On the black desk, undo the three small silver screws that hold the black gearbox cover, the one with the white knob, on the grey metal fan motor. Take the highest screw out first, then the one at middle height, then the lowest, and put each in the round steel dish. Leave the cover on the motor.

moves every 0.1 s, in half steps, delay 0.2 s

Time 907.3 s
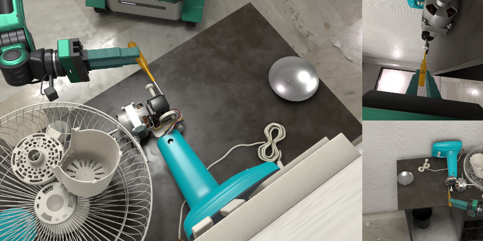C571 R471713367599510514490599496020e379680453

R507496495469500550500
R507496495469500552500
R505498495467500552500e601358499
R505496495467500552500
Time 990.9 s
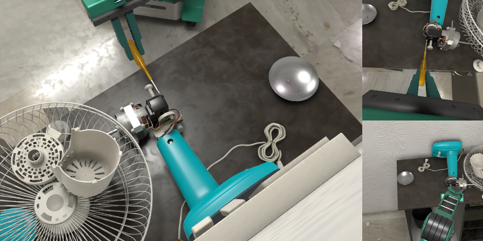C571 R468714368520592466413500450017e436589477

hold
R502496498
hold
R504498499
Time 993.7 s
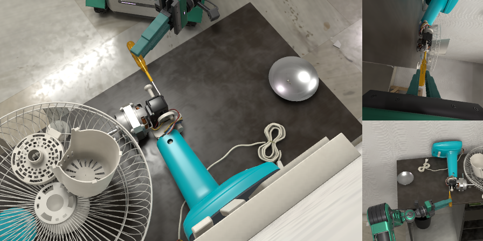C571 R468713366441505420496400496017e514633476

R504494499
R500496502498496502500
R495496505500496498500e503512496
R495498509508498483500
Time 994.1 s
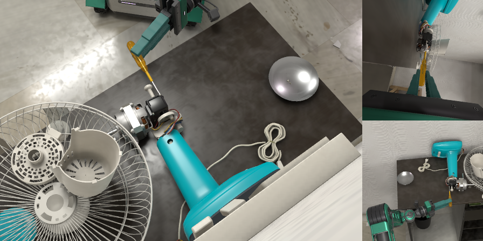C571 R468713366441505420497400496017e514633476

R494498511519502466500
R495500507529502451500
R501500504536502440500
R501500504541502433500
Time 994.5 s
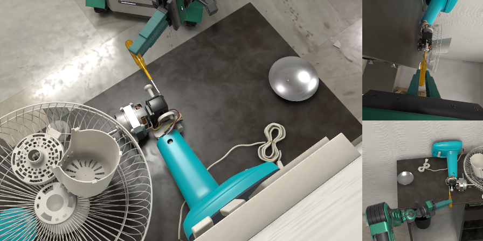C571 R467713367443516420486402490017e510624478

R503500504544500423500
R505502505545500419500
R505498505545500421500
R506498503544498425500
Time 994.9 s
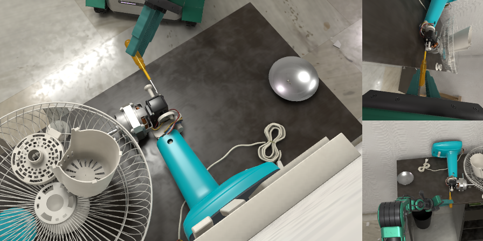C571 R467714367465566434438431464017e473590483

R504496503542498427500
R503496504540500427500
R501498504540500429500
R499500504540500429500
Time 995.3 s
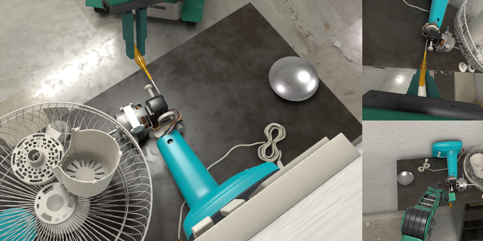C571 R468714368507591459414485451017e445587480

R499500504540500429500
R499496504537502432500
R497498504535502436500
R497500504534502438500
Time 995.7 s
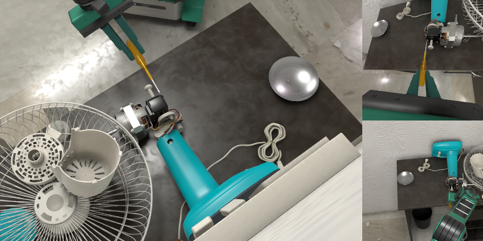C571 R469714368551585485420540455017e415603466

R499500504532500444500
R500500502529500445500
R500498502529502447500
R497500504529502445500
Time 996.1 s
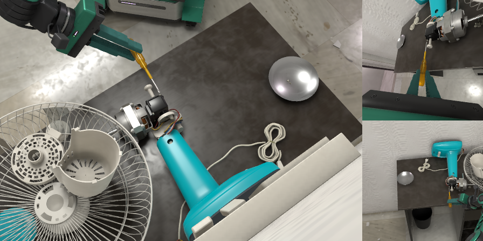C571 R469713369578562500441574469017e394625459

R501498504529502447500
R499502504529502447500
R501500504529502451500
R501500504526502455500
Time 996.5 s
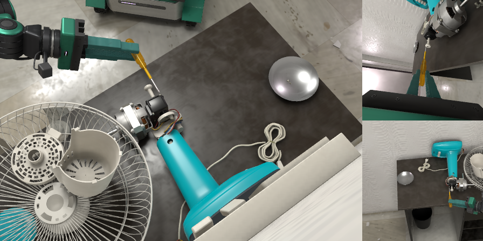C571 R469712369597524509477597489017e376671455

R501500504516502470500
R504500503
R506496501
R506498501
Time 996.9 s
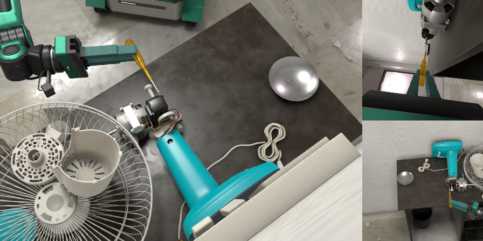C571 R469713369599497510502600504017e376692456

hold
hold
hold
R502496502
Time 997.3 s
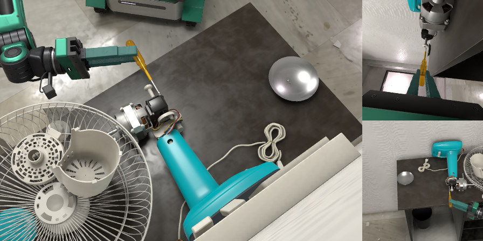C571 R469713368599497510502600504017e377693456

R504496503
R504496503
R504496501
R504496499
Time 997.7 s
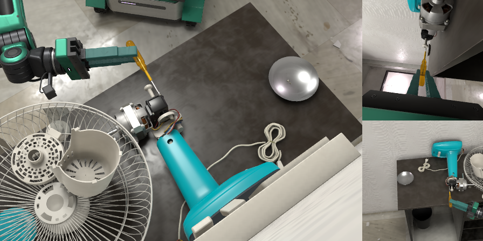C571 R470713368599497510502600504017e377693456

R506496499
hold
hold
hold
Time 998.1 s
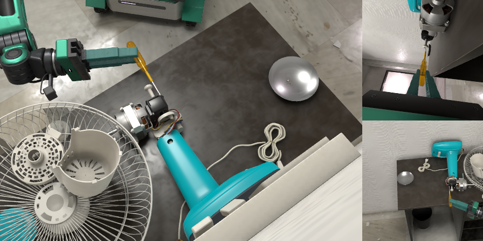C571 R470713367599497510503600504017e378694455

R506496499494500513500
R504496499486500528500
R506496499478500542500
R506498499471500549500
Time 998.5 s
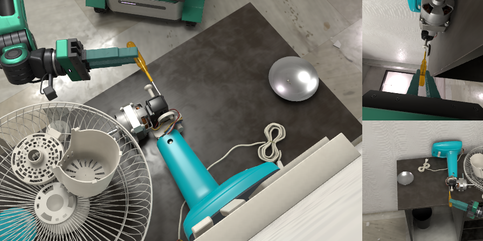C571 R470713367599500510500600502017e378691455

R504498497469500550500
R504498497469498552500
R504498497469498552500
R504496497469500552500
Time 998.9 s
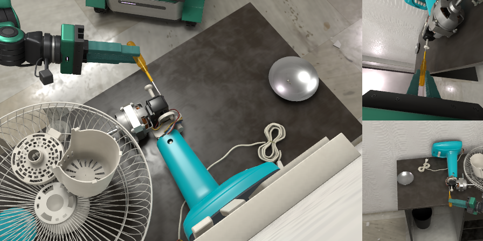C571 R470714367593537507465592482017e383650454

R504496497469500552500
R503498496466498556500e618376520
R503498496464498560500
R503496496463498564500
